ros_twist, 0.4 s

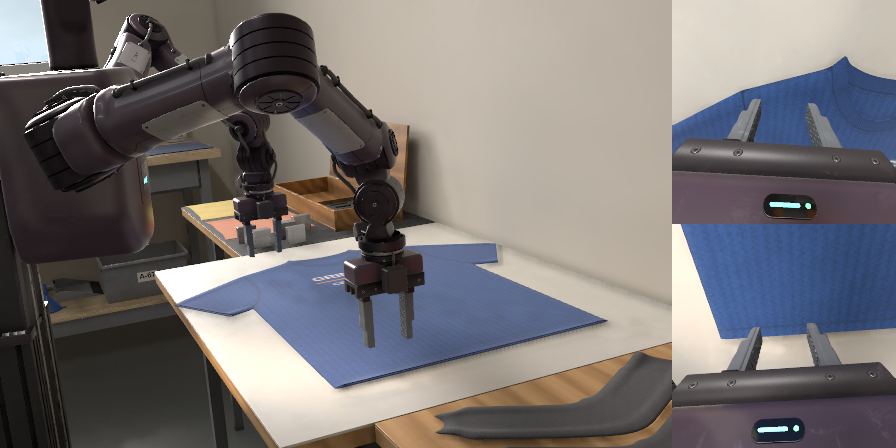R 476 -169 876, 0 0 -100, 97 23 0, 53. L 340 434 876, 0 0 -100, 97 22 0, 53. Base. Camera 238 -1248 1307, 15 96 -22, 98 -17 -8

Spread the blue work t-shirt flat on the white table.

right_twist: {linear: {x: 0.002, y: 0.001, z: -0.062}, angular: {x: 0.00, y: 0.01, z: -0.02}}
right_gripper: {position: 0.053}
left_twist: {linear: {x: 0.004, y: 0.006, z: -0.065}, angular: {x: 0.00, y: 0.00, z: 0.00}}
left_gripper: {position: 0.053}
cmd_vel: {linear: {x: 0.000, y: 0.000}, angular: {z: 0.000}}
